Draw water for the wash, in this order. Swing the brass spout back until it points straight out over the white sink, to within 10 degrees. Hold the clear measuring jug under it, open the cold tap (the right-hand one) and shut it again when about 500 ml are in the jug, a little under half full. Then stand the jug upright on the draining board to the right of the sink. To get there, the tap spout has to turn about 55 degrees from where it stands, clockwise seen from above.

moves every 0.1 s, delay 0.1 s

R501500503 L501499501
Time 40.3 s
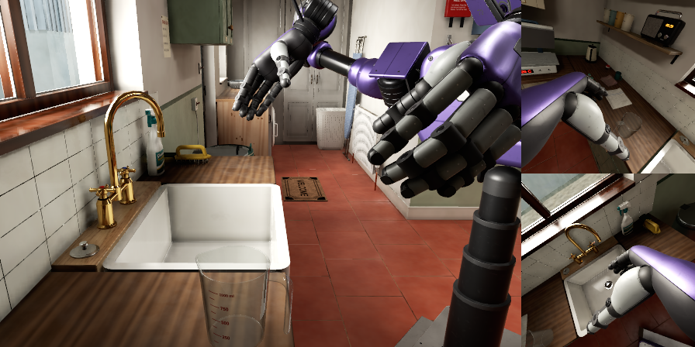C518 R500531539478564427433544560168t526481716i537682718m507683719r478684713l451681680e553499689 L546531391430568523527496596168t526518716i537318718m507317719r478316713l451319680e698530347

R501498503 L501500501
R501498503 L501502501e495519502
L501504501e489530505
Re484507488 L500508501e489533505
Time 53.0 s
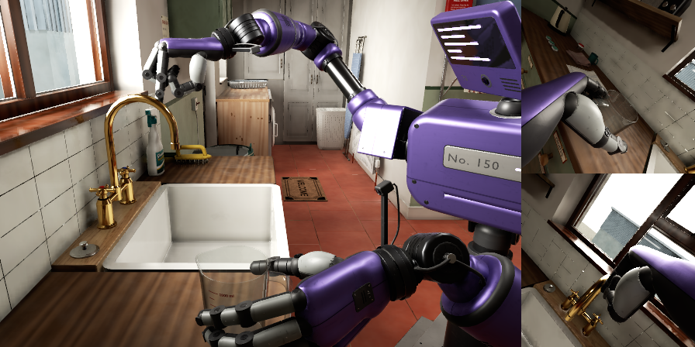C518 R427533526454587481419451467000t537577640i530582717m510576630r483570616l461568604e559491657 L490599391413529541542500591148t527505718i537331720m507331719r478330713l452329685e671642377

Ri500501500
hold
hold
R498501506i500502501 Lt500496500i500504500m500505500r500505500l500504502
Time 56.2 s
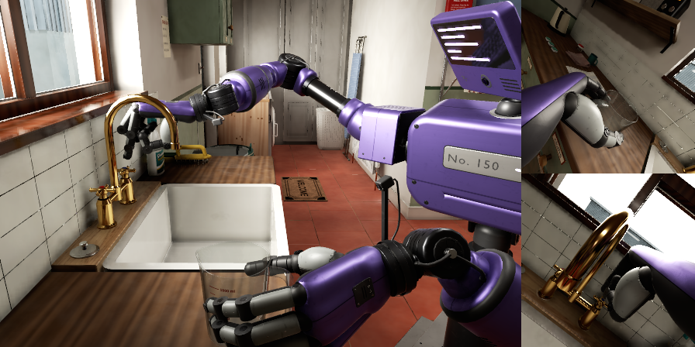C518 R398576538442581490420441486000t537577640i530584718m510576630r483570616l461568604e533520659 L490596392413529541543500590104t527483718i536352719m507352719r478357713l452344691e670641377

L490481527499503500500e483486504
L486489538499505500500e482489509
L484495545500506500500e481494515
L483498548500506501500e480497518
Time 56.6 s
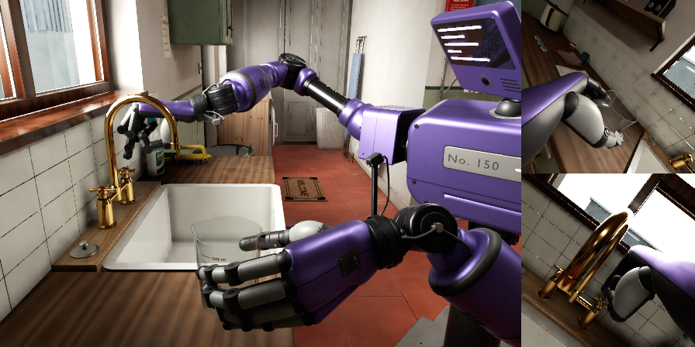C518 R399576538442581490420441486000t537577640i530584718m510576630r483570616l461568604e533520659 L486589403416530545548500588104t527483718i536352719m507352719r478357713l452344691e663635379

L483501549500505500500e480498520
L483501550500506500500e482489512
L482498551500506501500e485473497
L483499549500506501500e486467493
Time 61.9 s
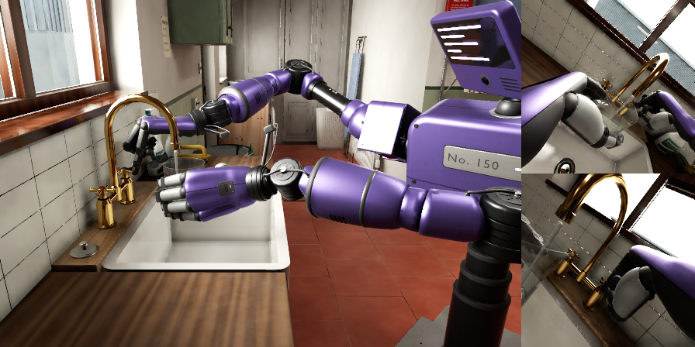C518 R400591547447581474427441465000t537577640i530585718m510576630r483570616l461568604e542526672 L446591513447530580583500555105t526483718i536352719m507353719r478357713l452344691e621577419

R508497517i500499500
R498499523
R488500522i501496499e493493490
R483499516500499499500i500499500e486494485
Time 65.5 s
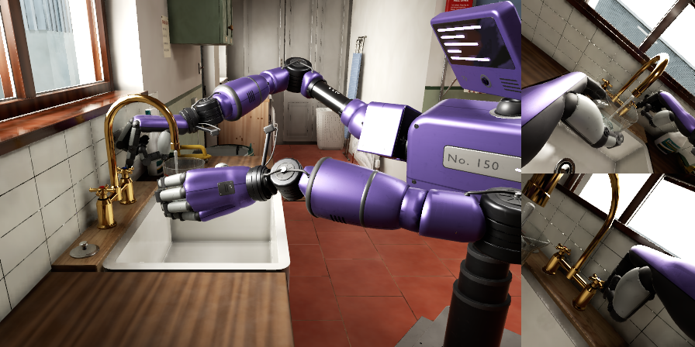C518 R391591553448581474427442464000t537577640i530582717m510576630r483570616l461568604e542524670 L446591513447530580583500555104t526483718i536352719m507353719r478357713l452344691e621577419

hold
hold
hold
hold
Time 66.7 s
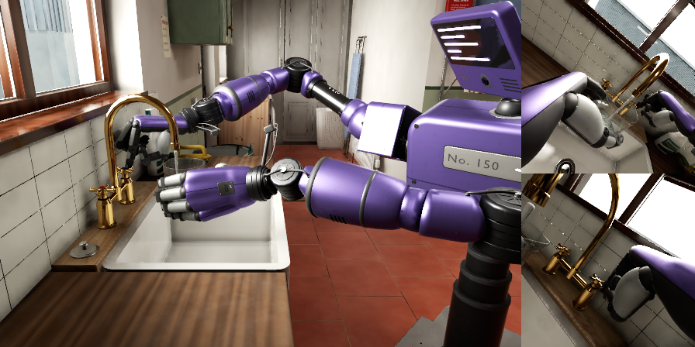C518 R391591553448581474427442464000t537577640i530582717m510576630r483570616l461568604e542524670 L446591513447530580583500555105t525484718i536353719m507353719r478357712l452344691e621577419

hold
hold
Lt503476499m501506500
hold
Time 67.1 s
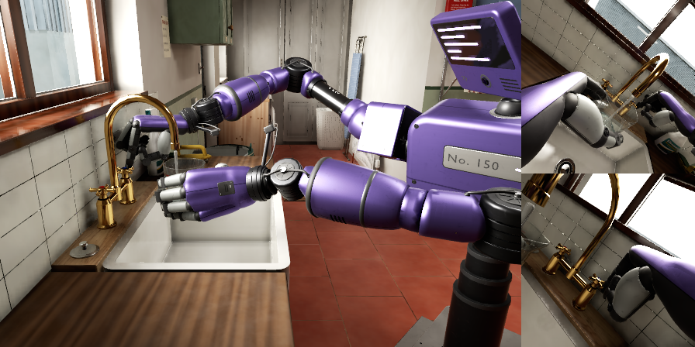C518 R391591553448581474427442464000t537577640i530582717m510576630r483570616l461568604e542524670 L446591513447530580583500555105t525484718i536353719m507353719r478357712l452344691e621577419

hold
hold
hold
hold
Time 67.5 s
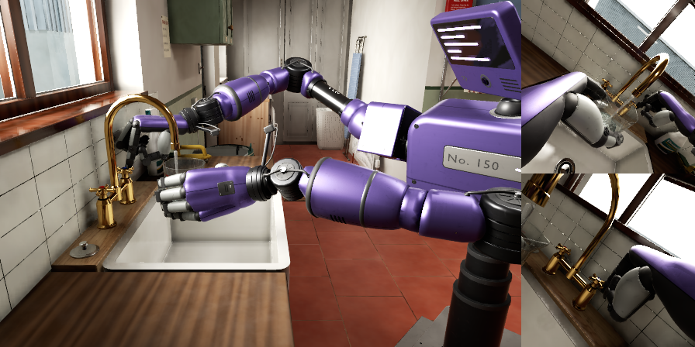C518 R391591553448581474427442464000t537577640i530582717m510576630r483570616l461568604e542524670 L446591513447530580583500555105t525483718i536353719m507353719r479357712l452344691e621577419

hold
hold
hold
hold
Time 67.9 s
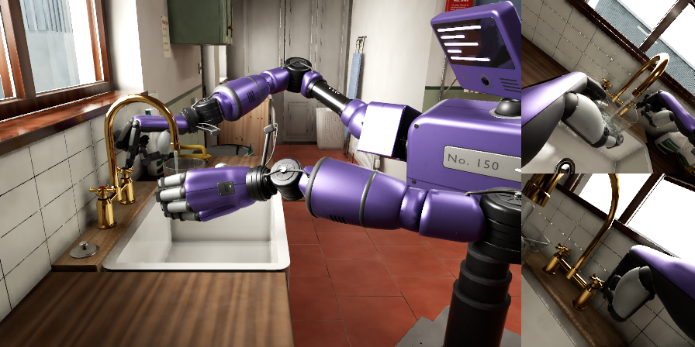C518 R391591553448581474427442464000t537577640i530582717m510576630r483570616l461568604e542524670 L446591513447530580583500555105t525483718i536353719m507353719r479357712l452344691e621577419

hold
hold
hold
hold
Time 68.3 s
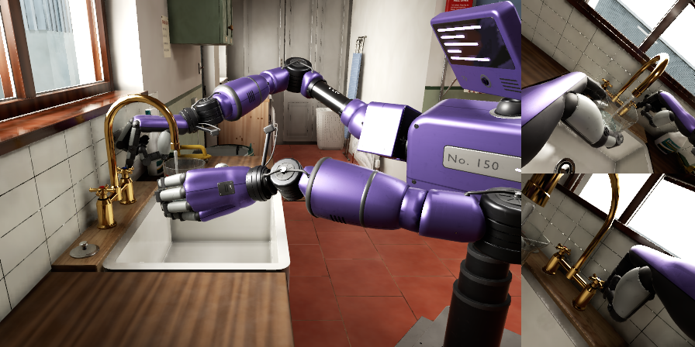C518 R391591553448581474427442464000t537577640i530582717m510576630r483570616l461568604e542524670 L446591513447530580583500555105t525483718i536353719m507353719r479357712l452344691e621577419

Lt504476498r500503500
hold
hold
hold
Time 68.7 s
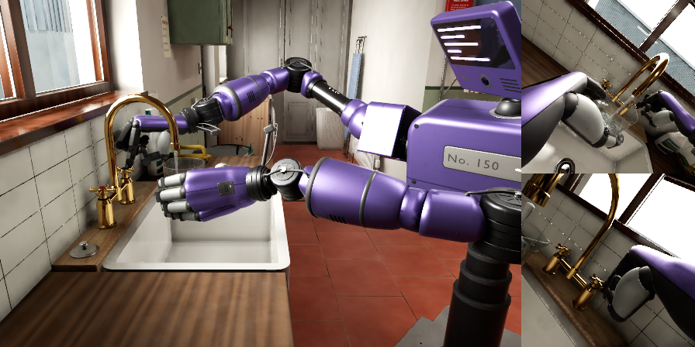C518 R391591553448581474427442464000t537577640i530582717m510576630r483570616l461568604e542524670 L446591513447530580583500555104t526483718i536352719m507353719r478358712l452344691e621577419

hold
hold
hold
hold
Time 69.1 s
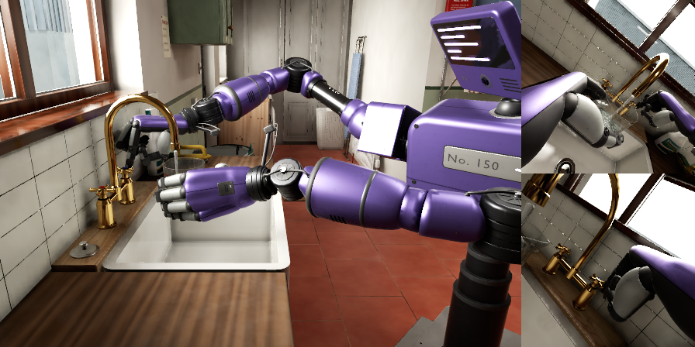C518 R391591553448581474427442464000t537577640i530582717m510576630r483570616l461568604e542524670 L446591513447530580583500555104t526483718i536352719m507353719r478358712l452344691e621577419

hold
hold
hold
hold
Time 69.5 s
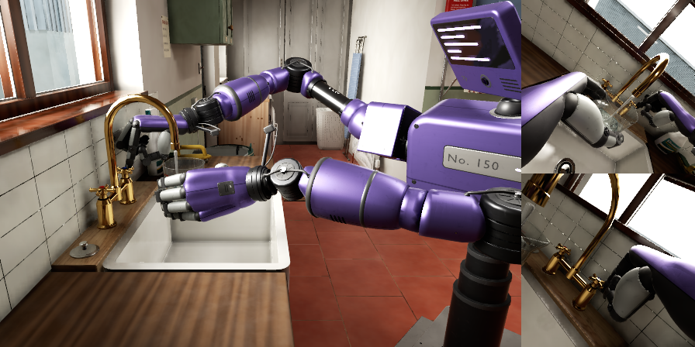C518 R391591553448581474427442464000t537577640i530582717m510576630r483570616l461568604e542524670 L446591513447530580583500555104t526483718i536352719m507353719r478358712l452344691e621577419

hold
hold
hold
hold
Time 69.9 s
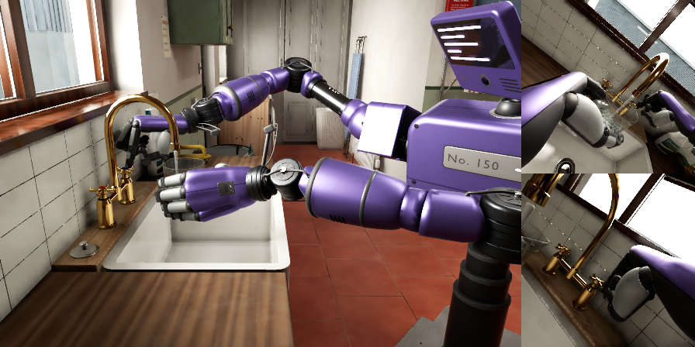C518 R391591553448581474427442464000t537577640i530582717m510576630r483570616l461568604e542524670 L446591513447530580583500555104t526483718i536352719m507353719r478358712l452344691e621577419

hold
hold
hold
hold
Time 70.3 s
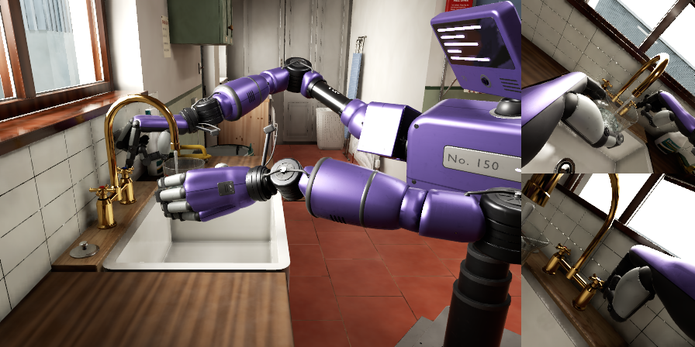C518 R391591553448581474427442464000t537577640i530582717m510576630r483570616l461568604e542524670 L446591513447530580583500555104t526483718i536352719m507353719r478358712l452344691e621577419

hold
hold
R503498500
R508498495
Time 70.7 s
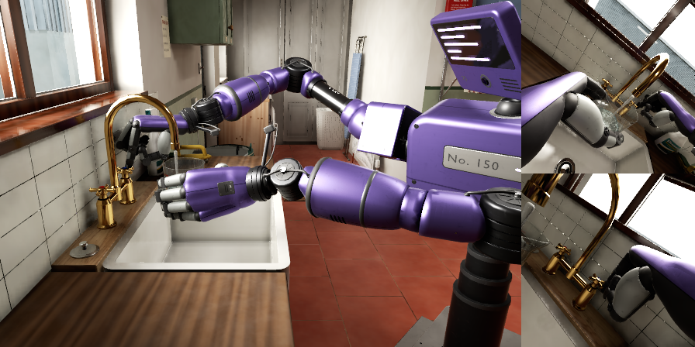C518 R391591553448581474427442464000t537577640i530582717m510576630r483570616l461568604e542524670 L446591513447530580583500555104t526483718i536352719m507353719r478358712l452344691e621577419

R513498490500501500500 Lt502477498
R515498490500505500500
R516499489500508500500
R516498487500510500500
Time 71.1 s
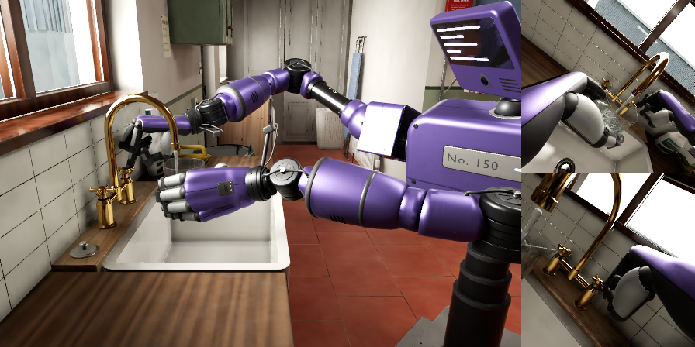C518 R394591552446581478425442469000t537577640i530586719m510576630r483570616l461568604e541525670 L446592514447530580583500555105t526483718i536353719m507353719r478357712l452344691e621577419

R515498485500511500500i500497499
R514498483500511500500e471507476
R513498482501509500500i501497499e471505474
R510498482500504499500
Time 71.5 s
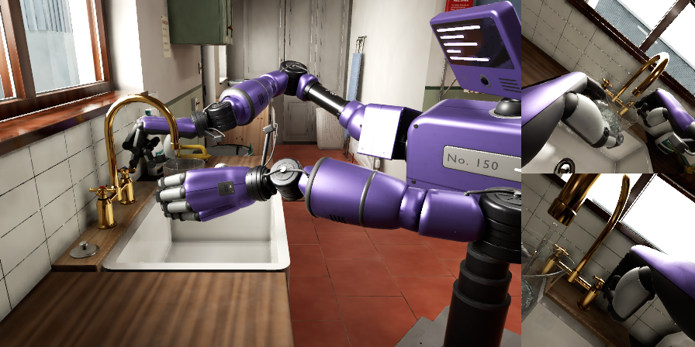C518 R397591549442581489421441485000t537577640i530585718m510576630r483570616l461568604e536527667 L446592513447530580583500555105t526483718i536353719m507353719r478357712l452344691e621577419

R507498481499499499500i501496499
R505499486
hold
hold
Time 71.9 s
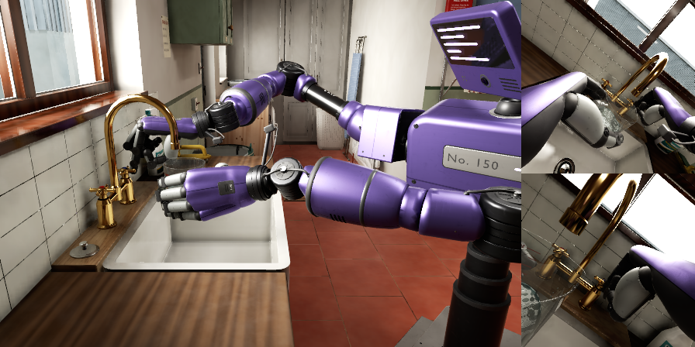C518 R398591548442581492420442488000t537577640i530583718m510576630r483570616l461568604e533527663 L446591514447530580583500555105t526483718i536353719m507353719r478357712l452344691e621577419

hold
R506496491i500499500 L507499503500501500500
R506493497 L511499507500503500500
R507483501 L516498513500505501500e502494496
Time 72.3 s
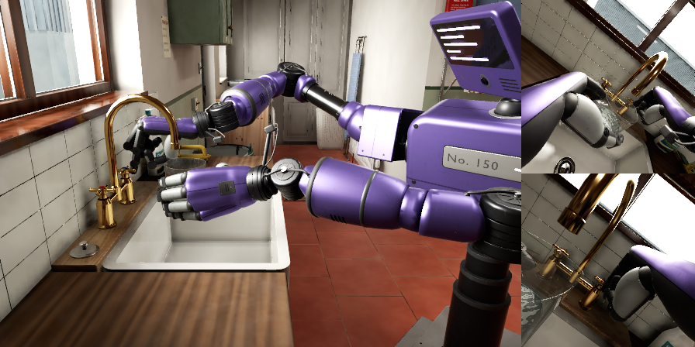C518 R398591548442581491420442487000t537577640i530584718m510576630r483570616l461568604e534528665 L447592515448530580584500554105t526483718i536353719m507353719r478357712l452344691e621577419

R508472503 L521497518500507501500e501490495
R511461506 L527497523500509500500e504486492
R512456509i500502501 L530499527500509499500e503481493
R515454510 L531501529500510499500e503479494
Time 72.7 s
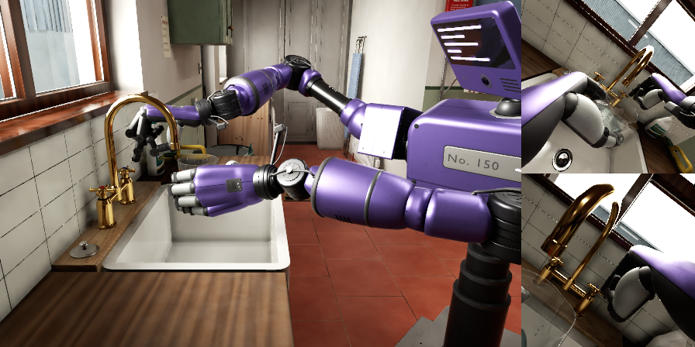C518 R401579549442581489420441486000t537577640i531581717m510576630r483570616l461568604e539522666 L456591523456529585589500545105t526483718i536353719m507353719r478357712l452344691e622575415

R517453510i500502501 L533501530500511499500e501481496
R519453511 L533501529499512499500e501484497
R520454513 L533501530499511499500e501486498
R524457517 L530500527499510500500e501495498
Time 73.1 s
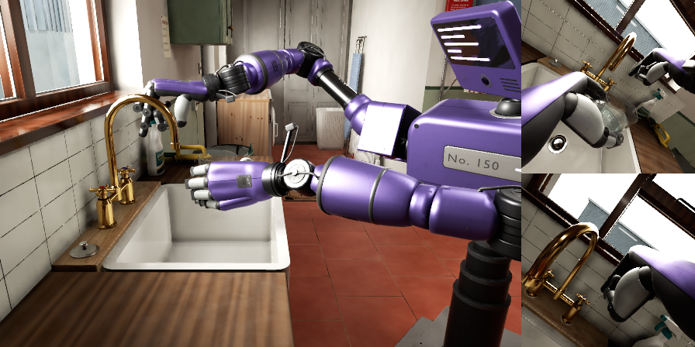C518 R408559554442581489420441486000t537577640i531582717m510576630r483570616l461568604e551509668 L469591535470529591595499531105t526483718i536353719m507353719r478357712l452344691e624573412

R527460519 L527497524499508501500e499511499
R525464518 L522497518499507500500
R522468516 L519497515500505500500
R519474514i499502501 L513497510500503500500
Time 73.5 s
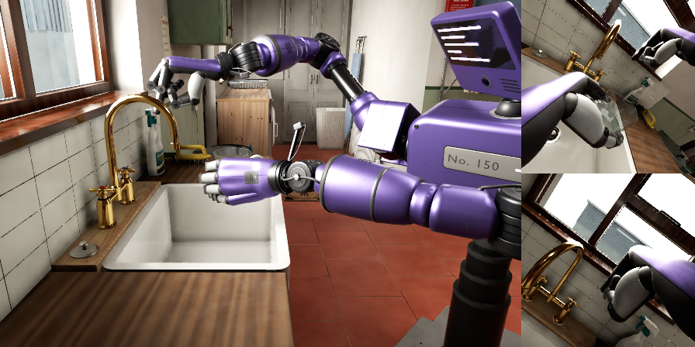C518 R419542561442581489421441486000t537577640i531582717m510576630r483570616l461568604e568501672 L478591544481529594598500520105t526483718i536353719m507353719r478357712l452345691e624573412

R516479511e500494496 L511497507500502500500
R511485508e490502497 L507497504
R506491506e485504496
R503496504e483501493
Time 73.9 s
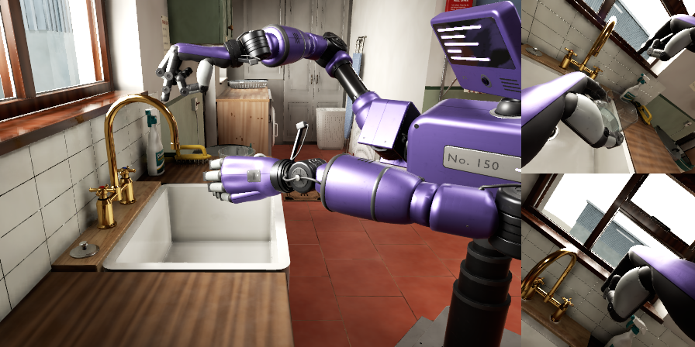C518 R425534565442581489420441486000t537577640i530584718m510576630r483570616l461568604e575500675 L481591547484529594599500517105t526483718i536353719m507353719r478357712l452345691e624572412

hold
R502498501 L504497501
L504498501500500500500
hold
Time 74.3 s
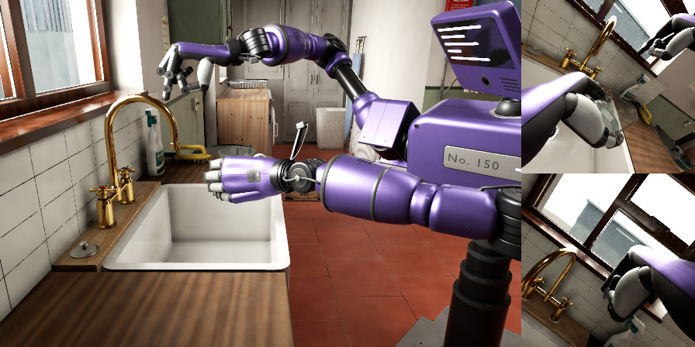C518 R425534565443581490420442486000t537577640i530584718m510576630r483570616l461568604e575501676 L481591547484529594599500517105t526483718i536353719m507353719r478357712l452345691e624573412

hold
hold
hold
L503497501t504476499i500513500m500506499
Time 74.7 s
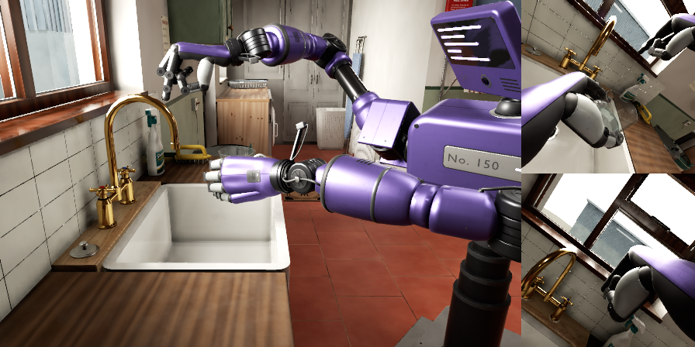C518 R425534565443581490420442486000t537577640i530584718m510576630r483570616l461568604e575501676 L481591547484529594599500517105t526483718i536353719m507353719r478357712l452345691e624573412

L502497501
hold
L503497501
hold
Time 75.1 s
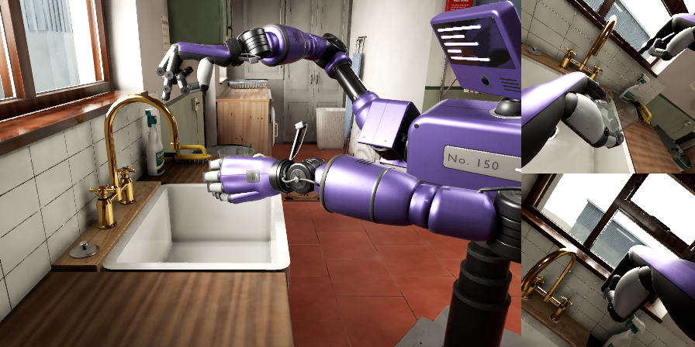C518 R425534565443581490420442486000t537577640i530584718m510576630r483570616l461568604e575501676 L481591547484529594599499517104t526483718i536352719m507353719r478357712l452345691e624574412

hold
Rt500501504i499505502m500500502
Rt498497531i499529507m499501520
Rt494468566i502559507m498520556
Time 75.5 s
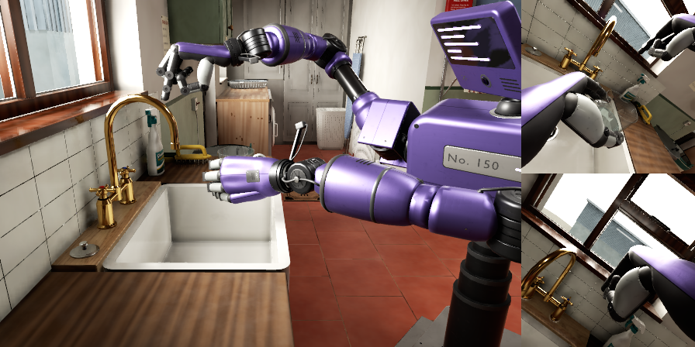C518 R425534565443581490420442486000t537578644i529589719m510576632r483570616l461568604e575501676 L481591546484529594599500517104t527483718i536352719m507353719r478357712l452345691e624574412

Rt491428569i510581500m498571579l501500500
Rt492414538i508557496m499591562
Rt497445508i509536493m503570524l501500500
Rt499476497i505518495m503539502
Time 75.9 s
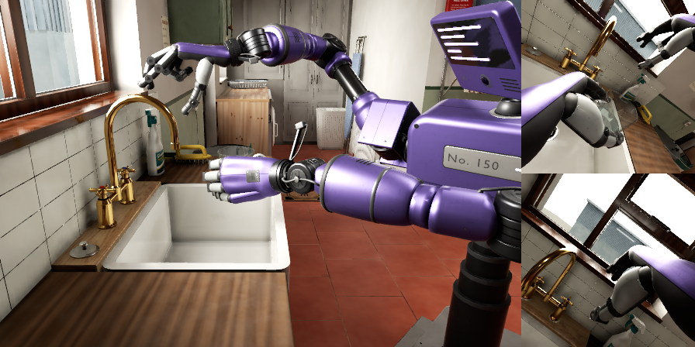C518 R425534565443581490420442486139t527497719i537667723m508657720r483570616l462568604e575501676 L481591546484529594599500517104t527483718i536352719m507353719r478357712l452345691e624574412

Rt500490498m502518499
hold
Lt502477498m501507499
hold
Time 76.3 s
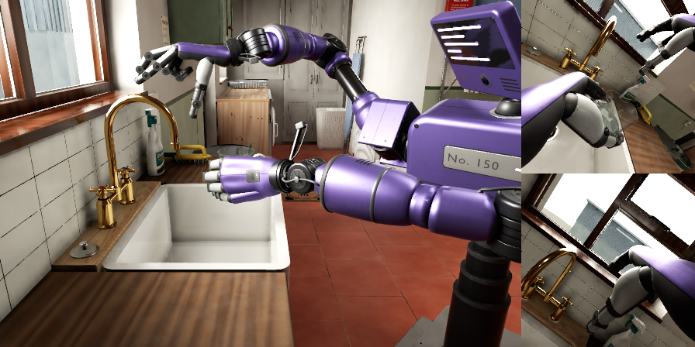C518 R425534565443581490420442486168t527482716i541679720m511683719r483570615l462568604e575501676 L481591546484529594599500517104t526483718i536352719m507353719r478357712l452345691e624574412

R504499500500500499500t499508501i500493500m500491500
R509501498500501498500t499517501i500490500m500487500
R516503496500503495500t500516501i500490499m500487500
R523506494501504493500t500505500i500492499m500489500e483492485 L504497501
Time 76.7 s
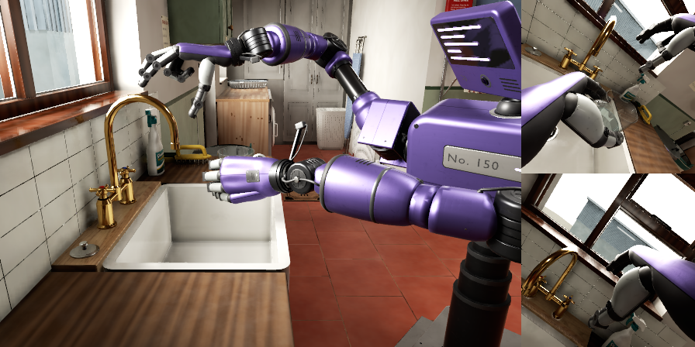C518 R427535564445583490418444487150t526495718i541670720m511672719r483570615l462568604e575501675 L481591547484529594599500517104t526483718i536352719m507353719r478357712l452345691e624574412

R531508491501504490500t500503500i500496500m500495500e479495486
R536513490501505487500t500504500i500499500m500499500e483486480
R541514487501506486500t500509501i500498501m500499501r500500497l501501498e477488478
R544514485501507485500t500501500i500499500m500498500r500500501l501500500e477485475
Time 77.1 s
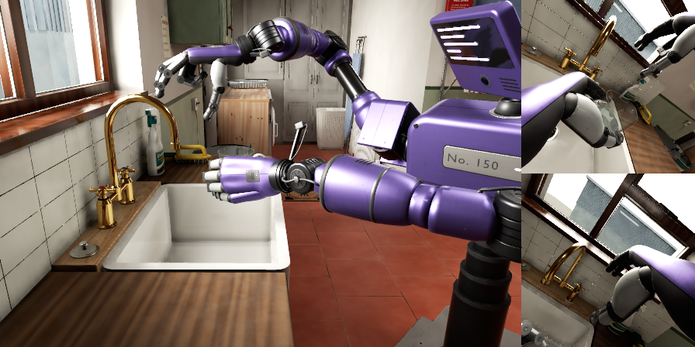C518 R441541561457590494410457494138t526501718i541665719m511665719r483570615l462568604e575498673 L481591547484529594599500516104t526483718i536352720m507353719r478357712l452345691e624574412

R543515487501507483500t500498500r500500501e475484472
R544516487501506482500e472488473
R543515487501505483500t500498500e478483471
R540515488501505484500e482480469
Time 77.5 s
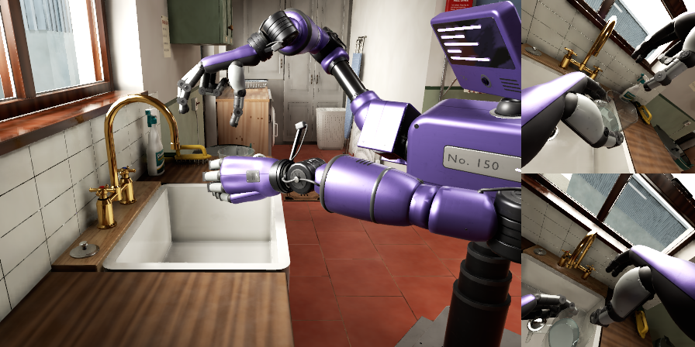C518 R462548554477597498403477505136t526501718i541664719m511663719r483570616l463568604e570496669 L481591546484529594599500517104t526483718i536352720m507353719r478357712l452345691e624574412

R536514489501504485500e472491474
R530515491501503487500e470497477
R522518495500503489500e477495479
R516520496500502492500
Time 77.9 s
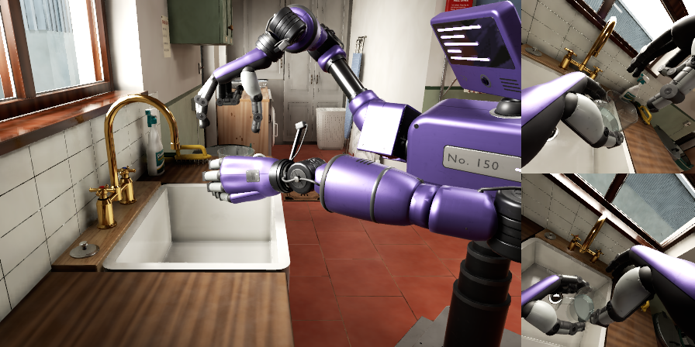C518 R477556550494600500401494513137t526500718i541664719m511663719r483570616l463568604e565493663 L481591546484529594599500517104t526483718i536352720m507353719r478357712l452345691e624574412

R510520498500500495500
R505521500
R503523502500500498500
R502522501
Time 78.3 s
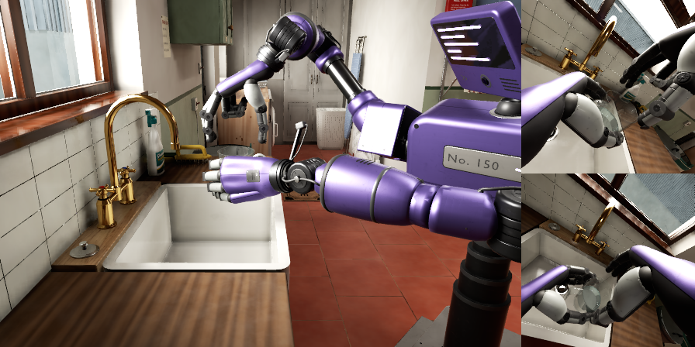C518 R481565549499600500401499514137t526500718i541664719m511663719r483570616l463568604e562494662 L481591546484529594599500517104t526483718i536352720m507353719r478357712l452345691e624574412

R502521500
R501520501
R501517502
R502511502
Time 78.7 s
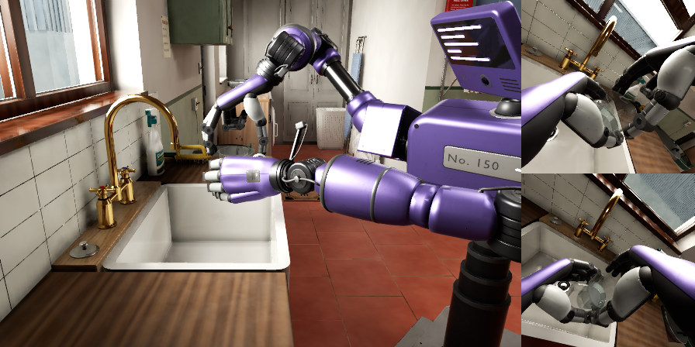C518 R481575549500600500401500514137t526500718i541664719m511663719r483570616l463568604e559497663 L481591546484529594599500517104t526483718i536352720m507353719r478357712l452345691e624574412

R502505501
hold
hold
hold
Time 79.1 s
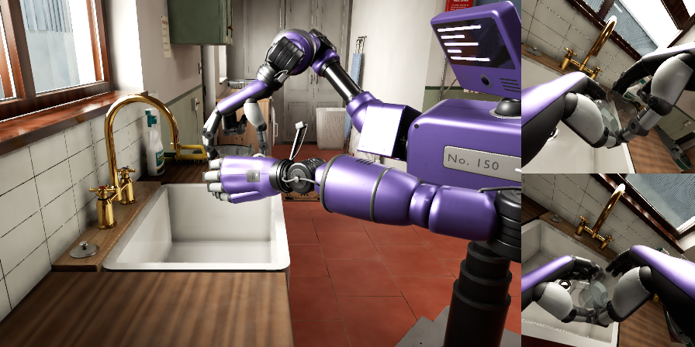C518 R481578549500600500401500514137t526500718i541664719m511663719r483570616l463568604e558498663 L481591546484529594599500517104t526483718i536352720m507353719r478357712l452345691e624574412

Rt500504500i500495500m500495500
hold
Rt500504500i500495500m500495500
Rt500504500i500495500m500495500
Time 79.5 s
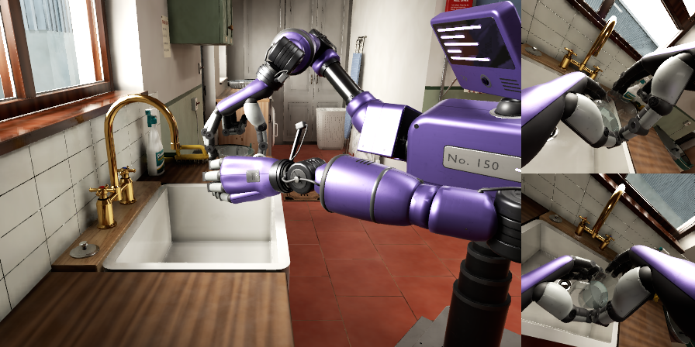C518 R481578549500600500401500514129t526504718i541659719m511659719r483570616l463568604e558498663 L481591546484529594599500517104t526483718i536352720m507353719r478357712l452345691e624574412

Rt500504500i500495500m500495500
Rt500504500i500495500m500495500
Rt500504500i500495500m500495500
Rt500504500i500495500m500495500
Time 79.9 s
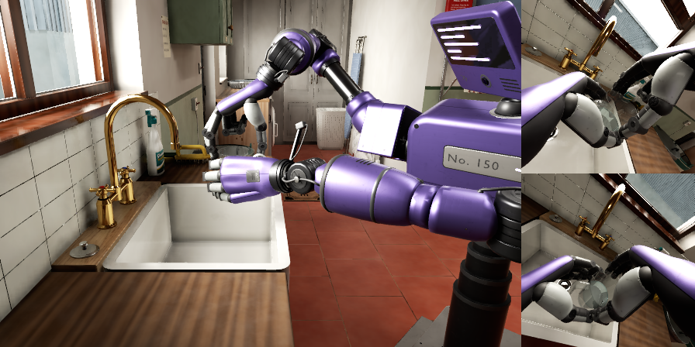C518 R481578549500600500401500514118t526508718i541653719m511653719r483570616l463568604e558498663 L481591546484529594599500517105t526483718i536352720m507353719r478357712l452345691e624574412

Rt500504500i501500500m501500500
Rt500504500i500501500
Rt500504500
Rt500506500i500494500m500495500r500500498l500501499
